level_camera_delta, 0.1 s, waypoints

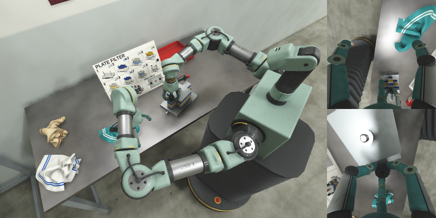R 7 788 629, 1 100 1, -4 1 -100, 25, tips 0 -19 146, 20 10 146, -17 11 146. L -164 703 376, 0 100 0, -96 0 30, 142, tips 0 82 147, 71 -41 147, -71 -41 147. Base. Camera 913, -4 82 57, 100 5 0

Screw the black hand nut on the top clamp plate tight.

R501500500501510499486t502529482i460482469m534480474 L500500500500499500500 B500500500
